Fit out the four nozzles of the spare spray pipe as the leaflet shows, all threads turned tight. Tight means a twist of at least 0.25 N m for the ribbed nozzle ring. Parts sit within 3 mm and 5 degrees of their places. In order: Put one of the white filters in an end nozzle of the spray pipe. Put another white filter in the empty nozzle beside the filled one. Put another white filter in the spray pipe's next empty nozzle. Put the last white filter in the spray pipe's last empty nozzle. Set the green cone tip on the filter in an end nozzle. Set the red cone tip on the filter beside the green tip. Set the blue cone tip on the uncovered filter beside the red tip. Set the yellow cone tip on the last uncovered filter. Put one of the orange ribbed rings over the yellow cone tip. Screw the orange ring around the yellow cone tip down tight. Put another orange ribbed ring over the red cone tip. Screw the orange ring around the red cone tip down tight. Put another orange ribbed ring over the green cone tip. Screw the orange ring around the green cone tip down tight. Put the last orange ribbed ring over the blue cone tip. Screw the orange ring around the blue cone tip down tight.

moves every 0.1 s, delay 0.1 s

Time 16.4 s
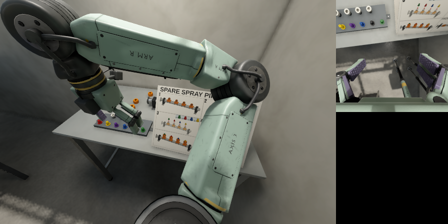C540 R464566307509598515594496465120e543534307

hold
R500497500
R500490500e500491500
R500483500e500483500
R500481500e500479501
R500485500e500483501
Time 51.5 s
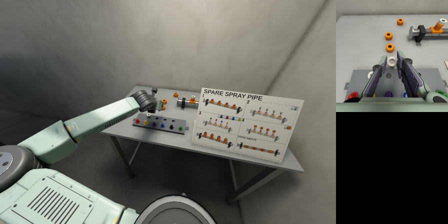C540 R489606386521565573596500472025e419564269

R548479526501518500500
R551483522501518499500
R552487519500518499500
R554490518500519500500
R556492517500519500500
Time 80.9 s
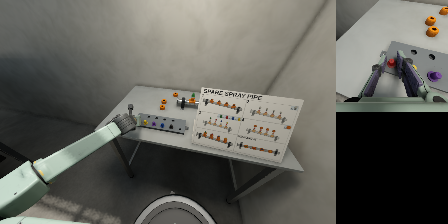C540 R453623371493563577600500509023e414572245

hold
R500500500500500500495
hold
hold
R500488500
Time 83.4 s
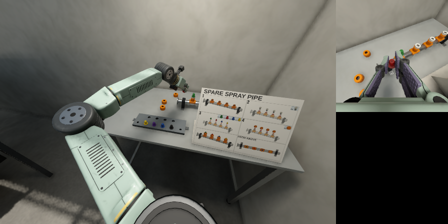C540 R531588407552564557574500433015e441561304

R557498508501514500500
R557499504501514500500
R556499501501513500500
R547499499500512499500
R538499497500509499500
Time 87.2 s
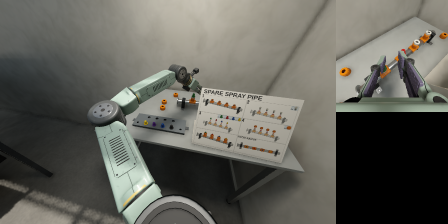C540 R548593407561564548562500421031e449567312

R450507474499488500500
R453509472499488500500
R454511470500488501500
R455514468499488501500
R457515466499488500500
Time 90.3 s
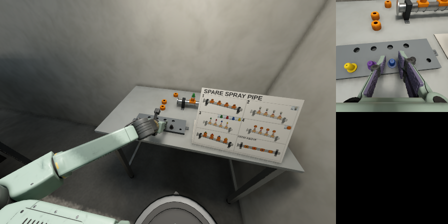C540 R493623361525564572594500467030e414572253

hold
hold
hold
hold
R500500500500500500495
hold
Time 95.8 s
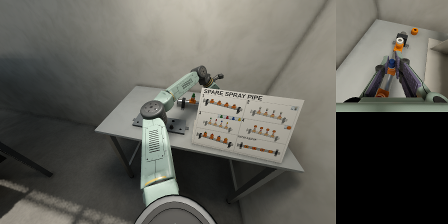C540 R591602404576564507509500400015e487579331

hold
hold
hold
R500498500
R500489500
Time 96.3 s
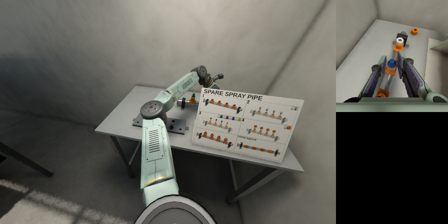C540 R591602404576564507509500400028e487579331

R497479501500499500500
R482477506500494500500
R464482510500489500500
R450489508500485500500
R445494501499484500500
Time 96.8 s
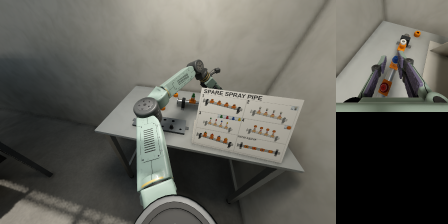C540 R581593406575564515519500402028e482574329

R444498496499484501500
R443500493499484501500
R443502491500484500500e448487468
R442504489500484500500e451486465
R443505487499484500500e456487463
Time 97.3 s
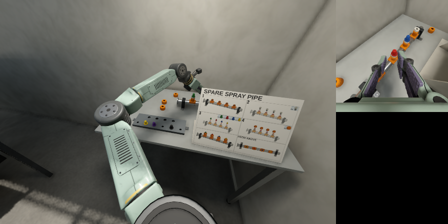C540 R552593404567565536547500412028e454570317

R444506486499484501500
R446507485499484501500
R446507484499484501500
R445509482499484500500
R446509482500484500500
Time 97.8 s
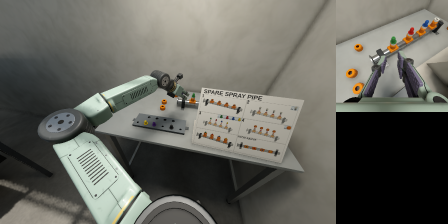C540 R523596396554566553571500429028e434562296

R445511480499484501500
R446511479499484501500
R448511478499484500500
R449512477500484500500
R450514475499484501500
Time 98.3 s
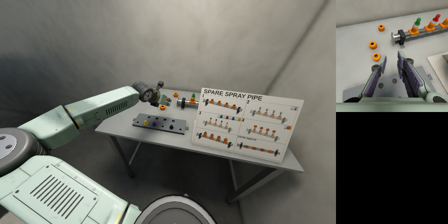C540 R496602385536566566588499452028e423555273

R451515473499484501500e490496457
R452516471499483501500e487514458
R454517470500484500500e488520458
R462515473500486500500e492515463
R473512478499489501500
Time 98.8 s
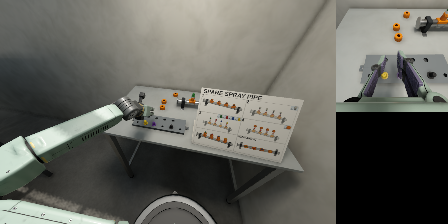C540 R471610371516566573598499479028e417558251

R486508487
hold
R499501500500500500500
hold
hold
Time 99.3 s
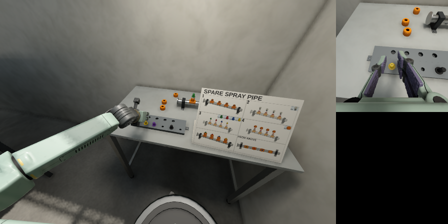C540 R466612367510567574599500486028e416560243

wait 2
R500512502
R501523504
R501526503
R500519501
R500513499
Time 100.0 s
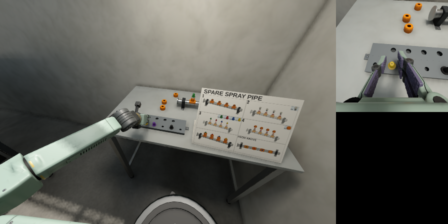C540 R466619368510567574599500486028e415565245

R500509500
R500505500
hold
hold
R500500500500500500484
R500500500
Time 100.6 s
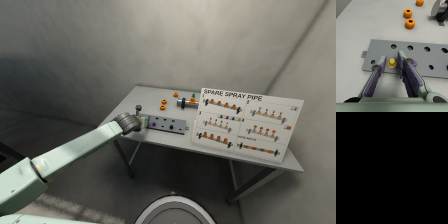C540 R466624368510567574599500486028e414569246

hold
hold
hold
R500500500500500500495
hold
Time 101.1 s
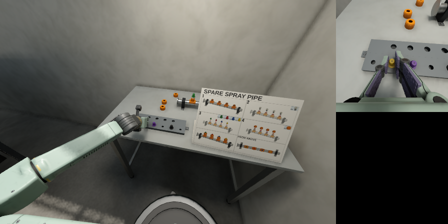C540 R466624368510567574599500486015e414569246

hold
R500487500e502486498
R500474500
R500466500
R500469500
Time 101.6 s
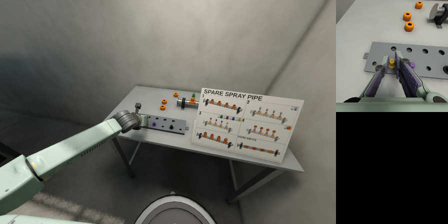C540 R466619368510567574599500486015e415564245

R500481500
hold
hold
hold
hold
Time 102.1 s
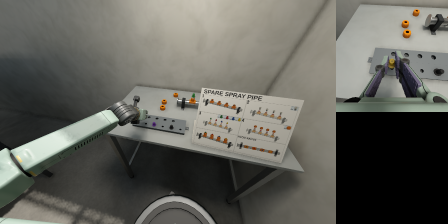C540 R466610368510567574599500486015e416559244

B501500500
B506501500
B515504500
R500500501 B526508500
B537511500
B546514500
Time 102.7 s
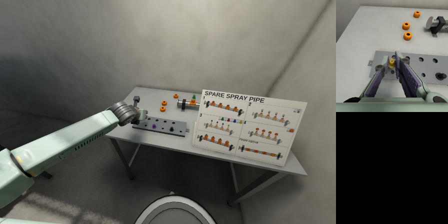C540 R466610368510567574599500486015e416559244

B555517500
B560518500
B565519500
B567520500
B567520500
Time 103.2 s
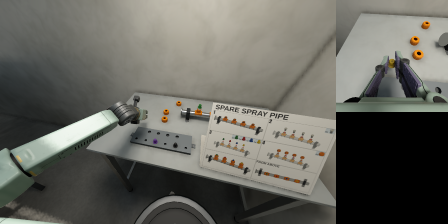C540 R466610368510567574599500486015e416558244

B567520501
B562519501
B556517500
B550515500
B540512500
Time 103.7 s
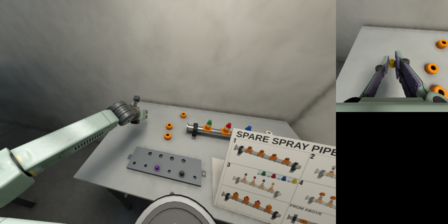C540 R466610368510567574599500486015e416558244

B531509500
R500499499 B520506500
B509503500
hold
hold
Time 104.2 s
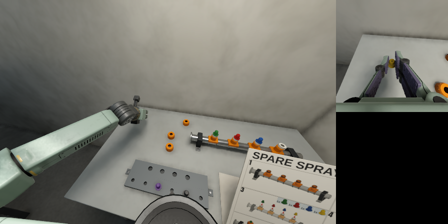C541 R466610367510567574599500486015e416558244

hold
hold
hold
hold
R511496497500502500500
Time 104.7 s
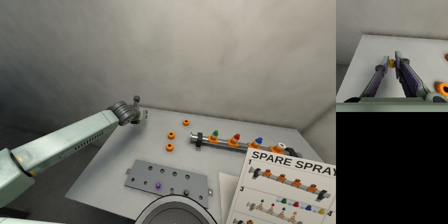C540 R466610368510567574599500486015e416558244

R522491493500505500500
R535486489500508500500
R543484487500509500500
R550484485500511500500e505487509
R554484484500512500500e505486512
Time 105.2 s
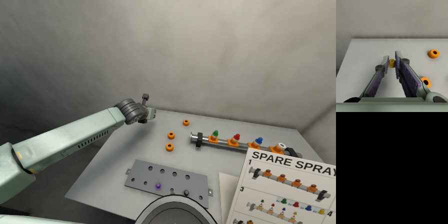C540 R481604363518567572597500475015e417556245

R556485483500512500500e501499518
R556487483500512499500e499509524
R555489483500512499500e502505526
R556489483500512500500
R557490482500512500500
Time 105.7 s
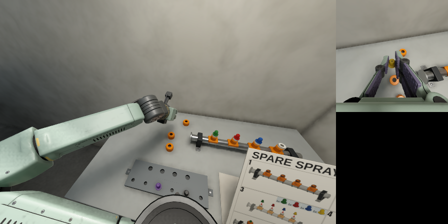C540 R510597354533567567590500455015e419554255

R556491482500512500500
R556492483500512499500e511505542
R557492482500512499500e515506547
R556494483500512500500
R557493482500512500500e525498548
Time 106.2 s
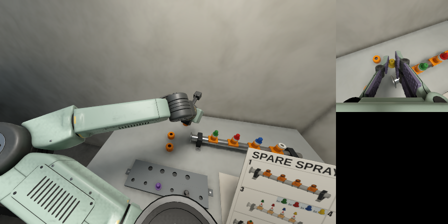C540 R539593344546567558578500438015e425552275

R557494482500512499500e528507550
R557495482500512499500
R557496482500512500500
R558495482500512500500e541505547
R557496482500512500500e543510545
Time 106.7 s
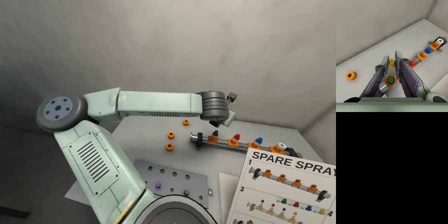C540 R569590335557567547564501423015e441550299

R556497483500512499500
R555497482500512499500
R557497481500512500500
R556497482500512500500e552504527
R557497482500512499500e554514527
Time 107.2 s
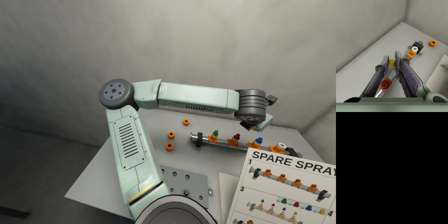C540 R598588326566567534546500411015e466550318

R556499482500512499500e553514522
R554500483501511499500
R547499485501510500500
R538499488500508499500
R521499494
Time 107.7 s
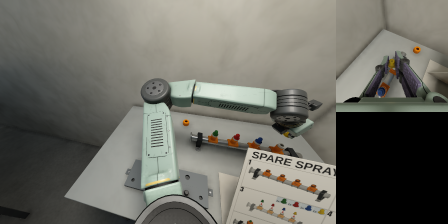C540 R625588317571567521528501404015e492555327

hold
R499499501500500500500
hold
hold
hold
hold
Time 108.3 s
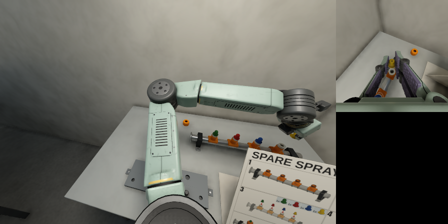C540 R628588316572567519525500403015e497555328

R495513499
R491526497
R492529498
R496523499
R499518500
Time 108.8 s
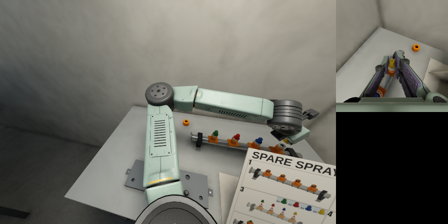C540 R626597315572567519525500403015e495559329

R500512500
R500509500
R500507499
hold
hold
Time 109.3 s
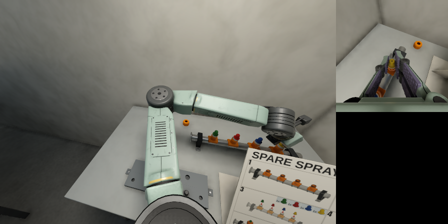C540 R626602315572567519525500403015e495562330

hold
R500500500500500500513
hold
hold
hold
hold
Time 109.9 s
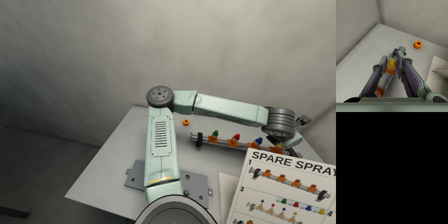C540 R626602315572567519525500403028e495562330

hold
R501494500500500500528
R501483500
R510481494500503502500
R525492485500507505500
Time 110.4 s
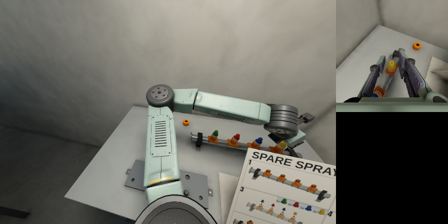C540 R626598315572567519525500403037e495561329

R539506478500510508500
R546516474499511509500
R546522474499511509500
R545525473500512510500
R545528474500512510500
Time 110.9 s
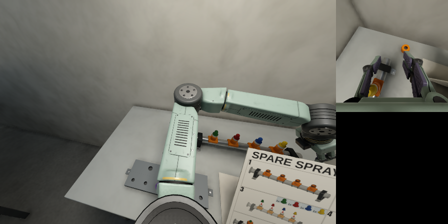C540 R647604303564577506507501400056e519559328

R544531474499512510500
R538531478499511508500
R530528482500509507500
R520520489500506505500
R509509495
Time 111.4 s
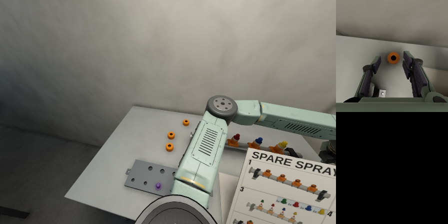C540 R666619291550586493487500401056e549568319

R502502500
R499500501
hold
hold
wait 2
R502510500
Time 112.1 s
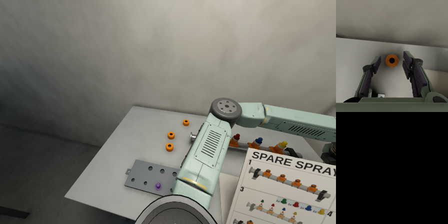C540 R667620291550587493487500401056e549568319

R504519500
R503521499
R502515499
R500510499
R500507500
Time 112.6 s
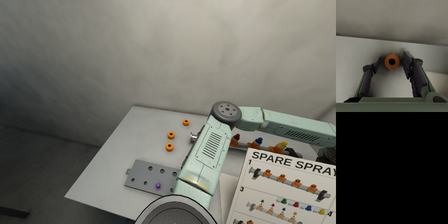C540 R668627291550587493487500401056e550572318

R500504500
hold
hold
R500499500500500500474
hold
hold
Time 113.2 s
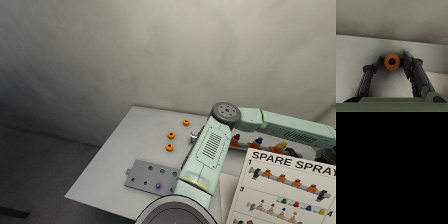C540 R668629291550587493487500401056e550572319

hold
hold
hold
hold
hold
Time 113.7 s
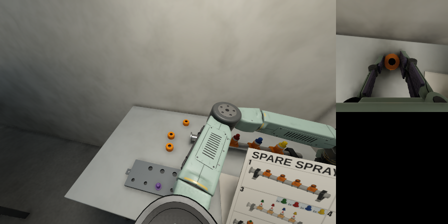C540 R668628291550587493487500401039e550572319

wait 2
R500490500
R499479501
R497467502
R493461505
R488456508500499500500
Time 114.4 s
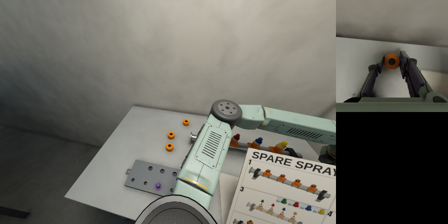C540 R667621291550586493487500401039e549569318

R483456513
R476459517500499500500
R471465521500499500500
R467472524
R464479526500499501500
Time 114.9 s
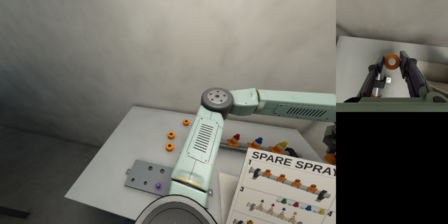C540 R657600298550586494489500401039e539559322

R461486528
R460491529500499501500
R465496525
R473499520
R485500511
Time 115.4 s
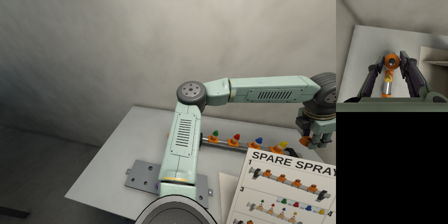C540 R639593312550586495490500400039e520557327

R495500504
R500500500500499500500
hold
hold
hold
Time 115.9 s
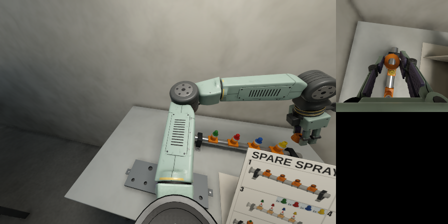C540 R635593315550586495491500400039e516557328

hold
R484508501
R471516502
R475520503
R491519501
